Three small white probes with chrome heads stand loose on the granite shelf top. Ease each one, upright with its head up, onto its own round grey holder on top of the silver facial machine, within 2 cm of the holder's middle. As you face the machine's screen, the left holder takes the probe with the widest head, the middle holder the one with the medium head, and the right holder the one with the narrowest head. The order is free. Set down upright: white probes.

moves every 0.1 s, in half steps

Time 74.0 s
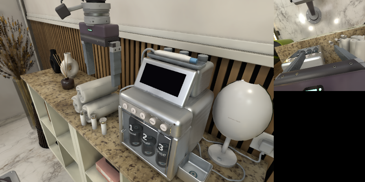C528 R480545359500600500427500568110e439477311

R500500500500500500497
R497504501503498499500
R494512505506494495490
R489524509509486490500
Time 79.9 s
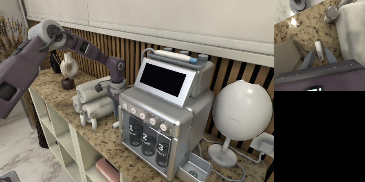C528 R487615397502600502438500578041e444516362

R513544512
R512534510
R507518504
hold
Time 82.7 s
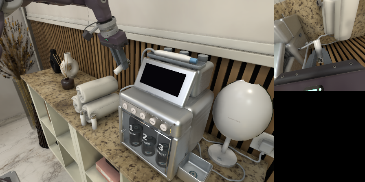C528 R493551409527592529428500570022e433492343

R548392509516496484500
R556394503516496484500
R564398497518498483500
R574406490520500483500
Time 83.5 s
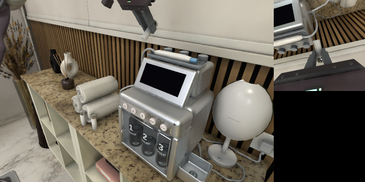C528 R520515404546574548428500569022e445489335

R582476455513508485500
R564488464510508488500
R544496474506506494500
R521498488
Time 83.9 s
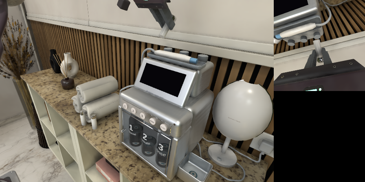C528 R533512397554567552431500573022e448487331

R508500494501502498500
hold
hold
hold
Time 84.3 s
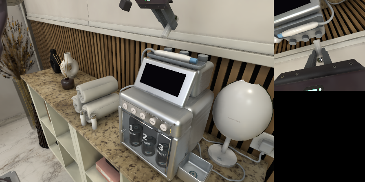C528 R534511396555566551432500573022e448487331

R499500502504500495500
R501500504509498490500
R501498504516498482500
R501496504522500478500
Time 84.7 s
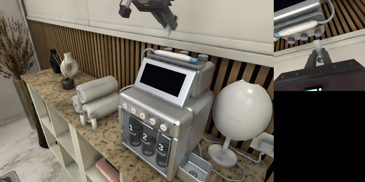C528 R534511397560557557431500572022e444484328

R500496506524500476500
R500498506524500476500
R500498506522500476500
R500500506522500476500
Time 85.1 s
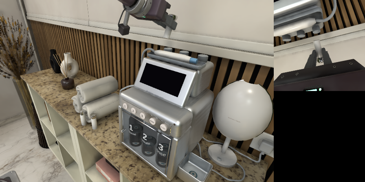C528 R535511398567536564431500572022e438481323

R500500506522500476500
R501500503522500478500
R501500503519500479500e526496477
R501500504519498479500e531500482
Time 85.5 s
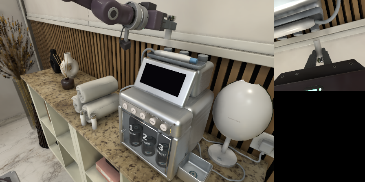C528 R535511399572516568431500572022e440480319

R503502505519498481500e528504496
R500504506518498483500e524508510
R502506507516500482500e522512517
R502508507516500484500
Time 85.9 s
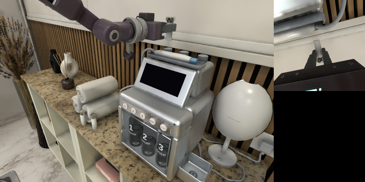C528 R535512400572499569430500572022e445481320

R503514509512500487500
R506516508509500490500
R505512506
hold
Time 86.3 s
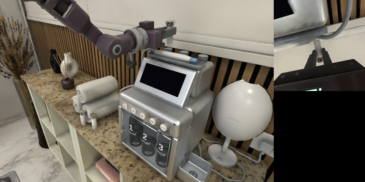C528 R536515402572491569430500572022e449484324

R500500500
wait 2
R500502500
R500506500
R500512500
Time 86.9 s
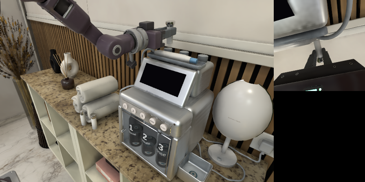C528 R536515402572492569431500572022e449484324

R500512500
R500512500
R500508500
R497506497
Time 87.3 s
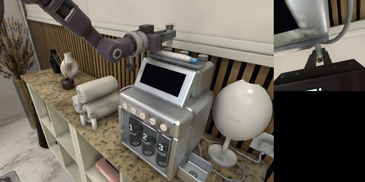C528 R536517402572492569431500572022e450485325

R497506497
R498506499497500503500
R501510503496500505500
R503510503494500506500
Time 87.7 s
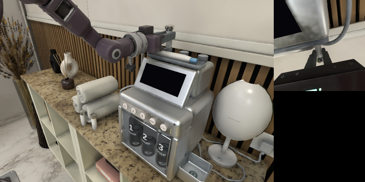C528 R535518401572494569431500572022e449484325

R503516503493500508500
R503520503491500508500
R500500500500500500500
R500500500
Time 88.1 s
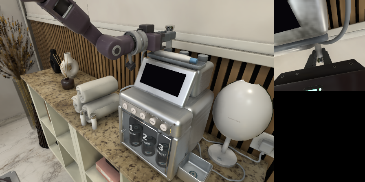C528 R536518402572496569430500572022e449484324

hold
hold
hold
hold
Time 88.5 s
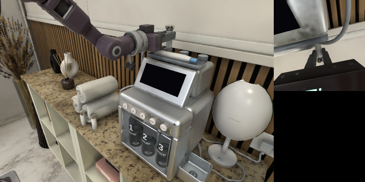C528 R536518402572496569430500572022e449484324

R500494500
R502490501497500503500
R503490503494500506500
R505496504491500510500
